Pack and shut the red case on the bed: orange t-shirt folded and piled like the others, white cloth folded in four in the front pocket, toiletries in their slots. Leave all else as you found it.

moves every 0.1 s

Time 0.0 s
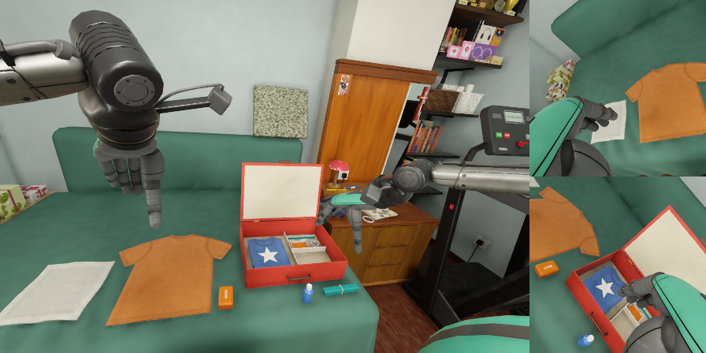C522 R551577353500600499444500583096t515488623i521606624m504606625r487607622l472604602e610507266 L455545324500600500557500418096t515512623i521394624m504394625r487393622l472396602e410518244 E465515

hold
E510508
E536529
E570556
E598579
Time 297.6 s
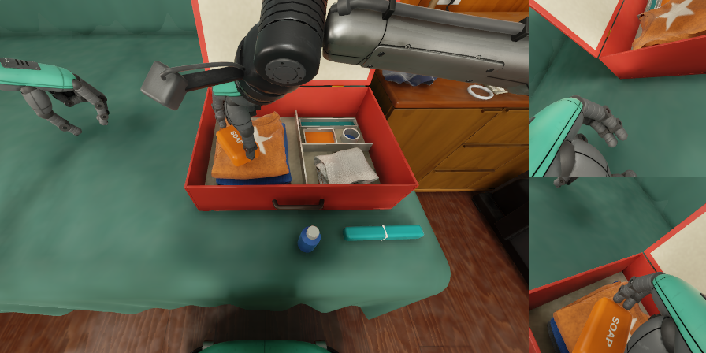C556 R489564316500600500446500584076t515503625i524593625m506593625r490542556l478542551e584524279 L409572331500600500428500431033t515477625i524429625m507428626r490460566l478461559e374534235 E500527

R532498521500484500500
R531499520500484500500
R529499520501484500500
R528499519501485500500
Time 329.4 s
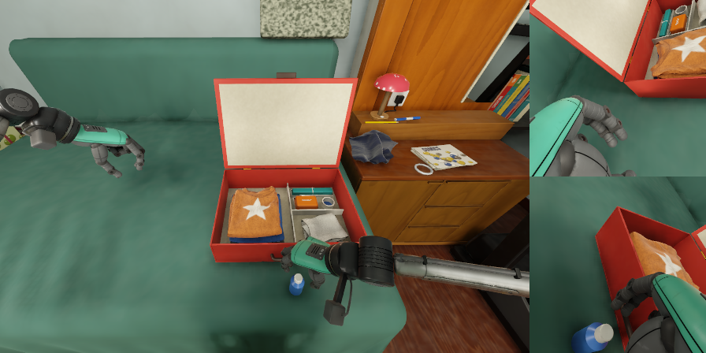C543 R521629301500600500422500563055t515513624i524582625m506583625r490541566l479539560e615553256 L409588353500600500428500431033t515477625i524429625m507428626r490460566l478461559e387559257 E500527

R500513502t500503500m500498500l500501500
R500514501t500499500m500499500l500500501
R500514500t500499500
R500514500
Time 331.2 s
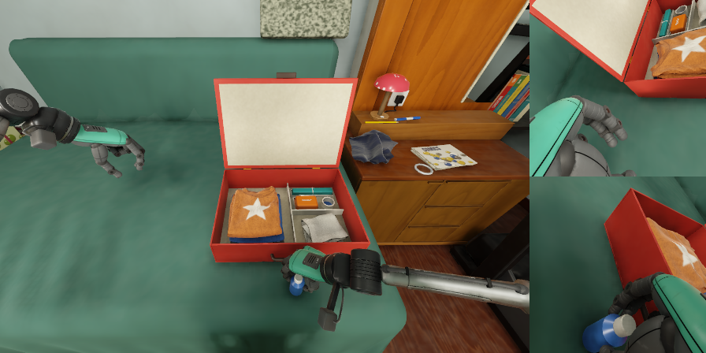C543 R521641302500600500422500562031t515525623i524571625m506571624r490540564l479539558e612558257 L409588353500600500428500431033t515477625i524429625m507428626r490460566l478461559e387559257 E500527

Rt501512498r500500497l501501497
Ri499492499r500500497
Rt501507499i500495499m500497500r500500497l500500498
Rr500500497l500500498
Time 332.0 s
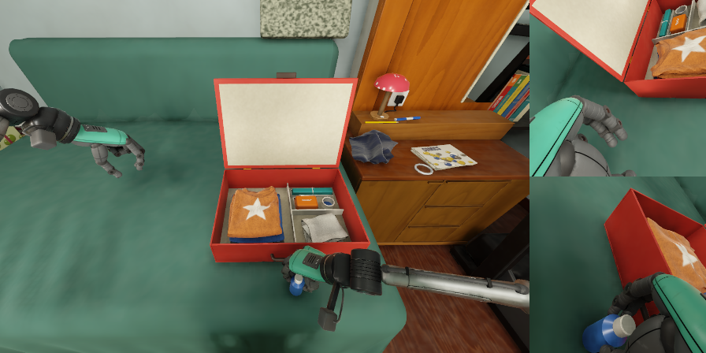C543 R521641302500600500422500562030t515525624i524570625m506569625r491541558l479541553e612558257 L409588353500600500428500431033t515477625i524429625m507428626r490460566l478461559e387559257 E500527

R500491500r499501499l500501499
R500483500
R500477500
R501477500r500501499l500500499
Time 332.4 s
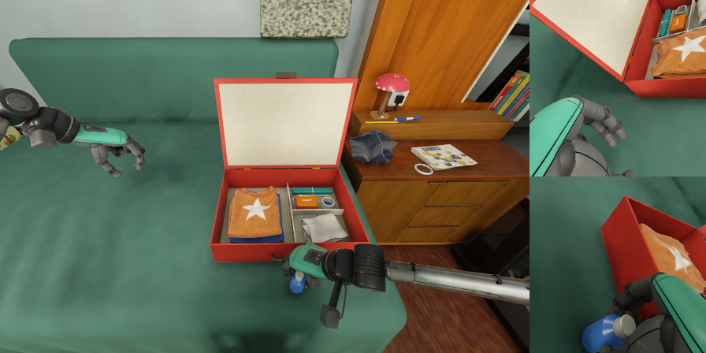C543 R521635302500600501422500562030t515525624i524570625m506569625r490541557l478542552e613556256 L409588353500600500428500431033t515477625i524429625m507428626r490460566l478461559e387559257 E500527

R500476500499500500500t501509498i499495499m500497499e504486501
R500475500t501511498i499494499m500496499r500502499
R500474500t501512497i499493498m500495498
R501474500
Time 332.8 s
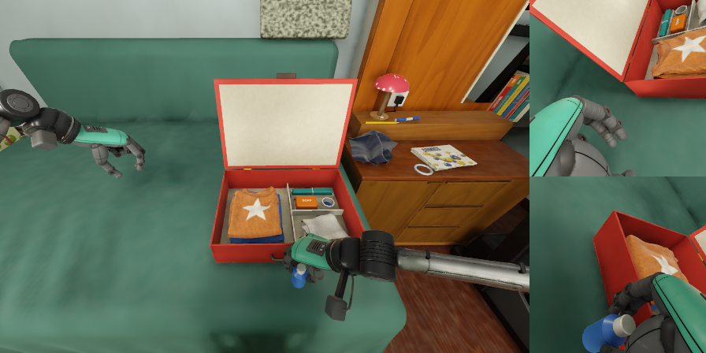C543 R521627302500600500422500562029t515525624i524570625m506569625r490543556l478541551e615551256 L409589353500600500428500431033t515477625i524429625m507428626r490460566l478461559e387559257 E500527

R502471503500501500500t501513497i499491498m500493498
R504470506500502500500
R506470512500503500500
R508472516500503500500
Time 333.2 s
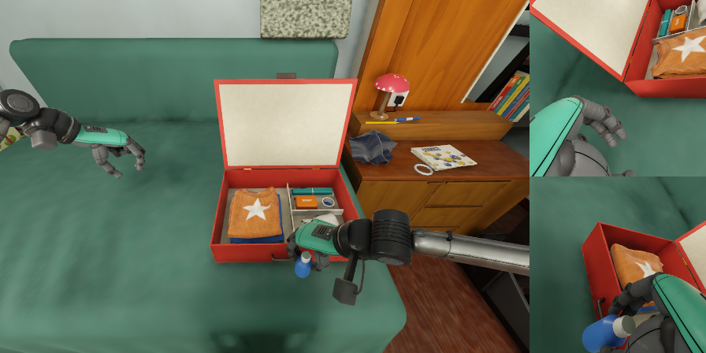C543 R522615304500600500423500564029t515525624i524569625m507569625r490543556l478541551e617546255 L409589353500600500428500431033t515477625i524429625m507428626r490460566l478461559e387559257 E500527

R509480520500504500500
R510488521500504500500
R512494523500505500500
R514496525500506500500
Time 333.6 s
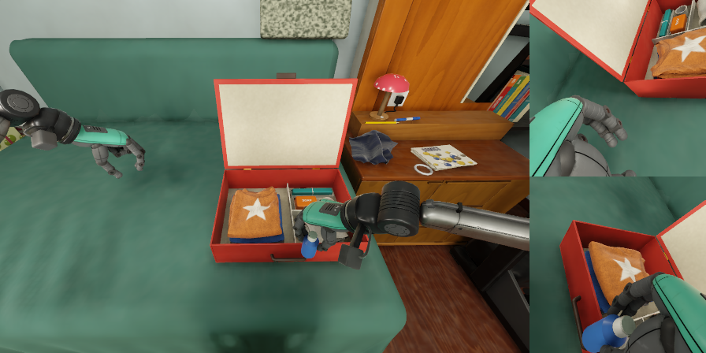C543 R527607313500600500427500569029t515525624i524569625m507569625r490543556l478541551e617544255 L409589353500600500428500431033t515477625i524429625m507428626r490460566l478461559e387559257 E500527

R516497528500507500500e498495505
R517498530500508500500t502514497
R518498532500509500500
R519498532500509500500
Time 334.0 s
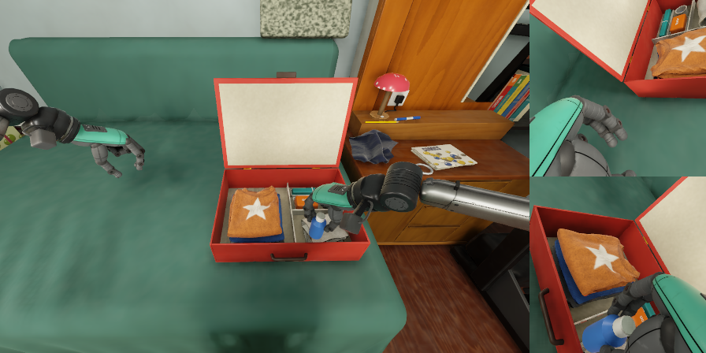C543 R533606324500600499434500575029t515525624i524569625m507568625r490543556l478541551e616542257 L409588353500600500428500431033t515477625i524429625m507428626r490460566l478461559e387559257 E500527

R519498532501509500500
R519498533501508500500
R518499532500508500500
R517499531500508500500
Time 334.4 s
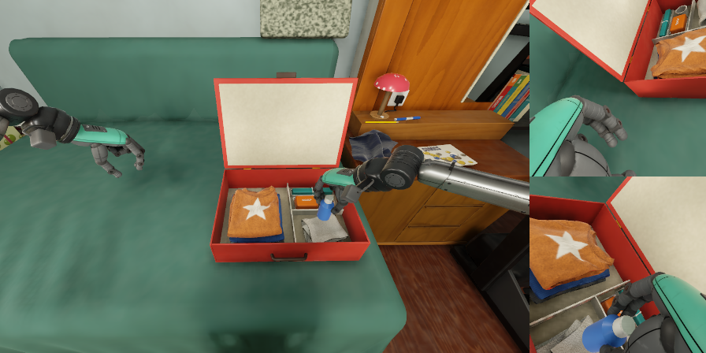C543 R542606339500600499446500584029t515525624i524569625m507568625r490543556l478541551e614543260 L409588353500600500428500431033t515477625i524429625m507428626r490460566l478461559e387559257 E500527

R516501531501508499500t502513497i498493499m499495499
R517503532501508499500e490499513
R517505533500508500500
R517506533501508500500t501512497
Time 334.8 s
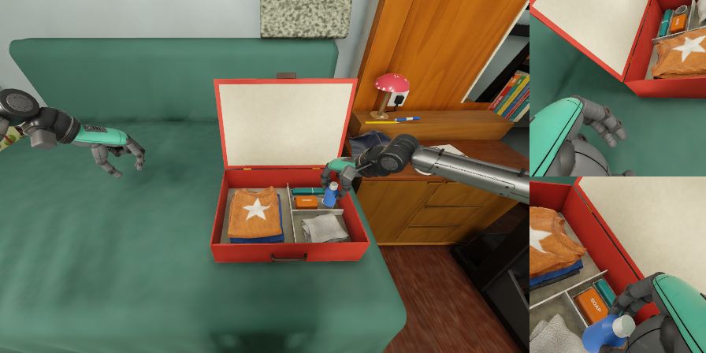C543 R548607351500600499454501589029t515525624i523570626m506568625r490543556l478541551e610543265 L409588353500600500428500431033t515477625i524429625m507428626r490460566l478461559e387559257 E500527

R516510531500508500500t501511497m500496498
R514511529501507500500t501511498
R512511526501506500500t501510498i500493499
R511511522501505500500t501512497i500493498
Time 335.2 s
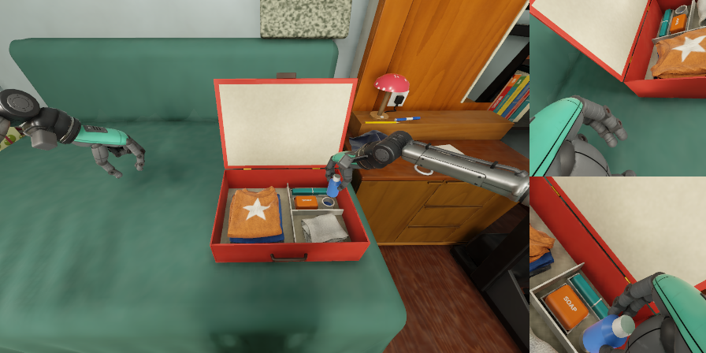C543 R554612364500600499464500593029t515525624i523569626m506568625r490543556l478541551e604546271 L409589353500600500428500431033t515477625i524429625m507428626r490460566l478461559e387559257 E500527

R508512517500504499500
R506514513500503499500
R504516510501502500500
R504518508501502500500t501513497i498492498m501495499
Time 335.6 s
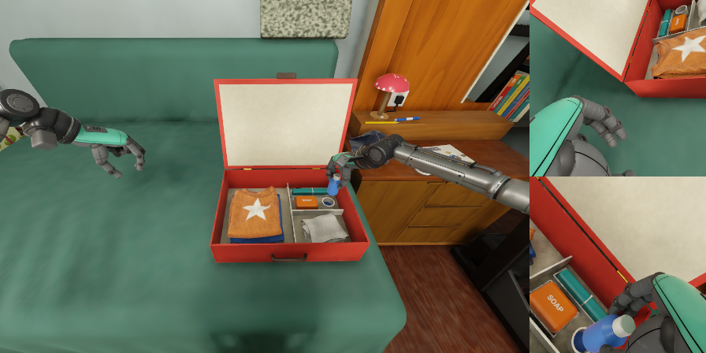C543 R558618372500600499469501595029t515525624i524569625m506568625r490543556l478541551e600549274 L409589353500600500428500431033t515477625i524429625m507428626r490460566l478461559e387559257 E500527

R503521506t501514497
R501522505e490507505
R501523503500501500500
R501520502
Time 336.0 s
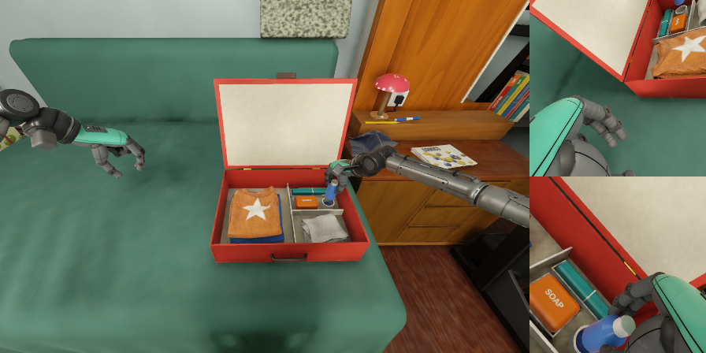C543 R559628374500600499471501596029t515525624i523570625m507569625r490543556l478541551e595553277 L409589353500600500428500431033t515477625i524429625m507428626r490460566l478461559e387559257 E500527

R501513500t501510498i499493499m500496499
Rt500508498i499494499m500497499
hold
hold
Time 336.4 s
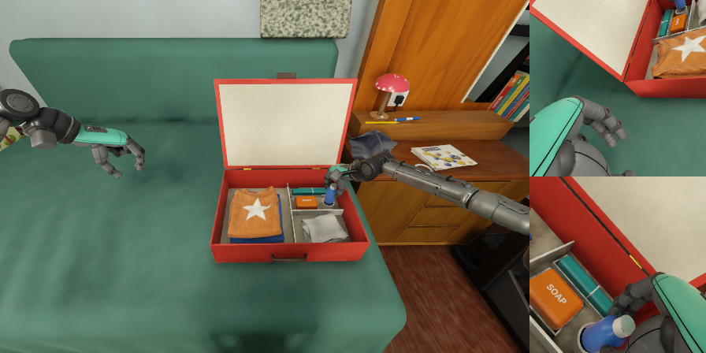C543 R559631374500600499471501596029t515525624i523570626m506569625r490543556l478541551e594554277 L409589353500600500428500431033t515477625i524429625m507428626r490460566l478461559e387559257 E500527

R500500501i500495499
R501502502
R501503502t501509498
R500504501i499494499
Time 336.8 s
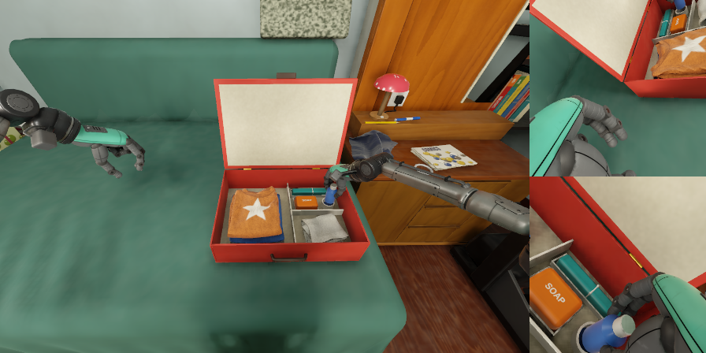C543 R559632375500600499471501596029t515525624i524570626m506569625r490543556l478541551e593555277 L409589353500600500428500431033t515477625i524429625m507428626r490460566l478461559e387559257 E500527

R500504501
R500504500
R500503500
R500503500t502510498
